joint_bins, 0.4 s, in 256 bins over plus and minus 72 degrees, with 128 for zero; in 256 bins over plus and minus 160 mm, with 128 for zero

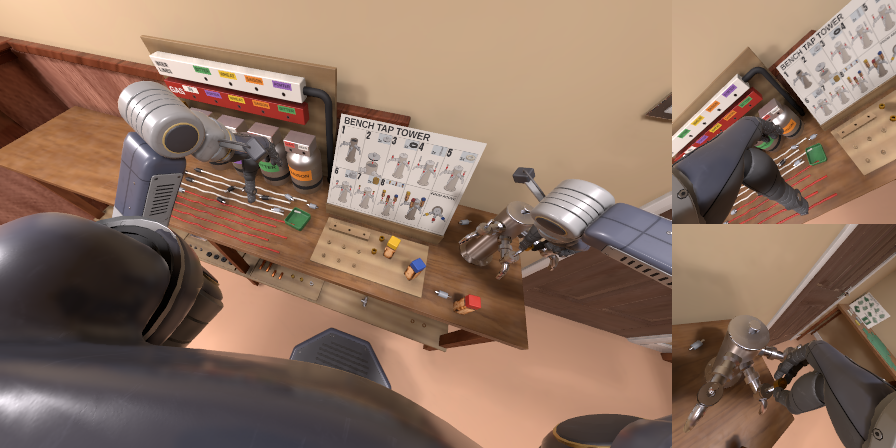R joints 57 96 -104 108 55 -88 113, 478 -327 1030, 2 -1 -100, 54 -84 2, 9, tips 15 35 124, 24 58 125, 6 60 125, -10 43 56, -22 42 51. L joints 74 58 -50 130 60 -108 27, 382 295 1131, 0 0 -100, -100 0 0, 96, tips 15 12 123, 21 -106 124, 4 -106 125, -13 -107 122, -28 -104 102. Torso joints 659. Base. Camera 98 23 1506, 50 18 -85, 33 -94 0

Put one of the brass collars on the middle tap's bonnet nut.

127 124 123 127 123 130 131 0 128 128 128 128 128 128 128 128 128 128 128 128 128 128 128 129 127 127 128 127 129 127 255 128 128 128 128 128 128 128 128 128 128 128 128 128 128 128 130 128 128 128
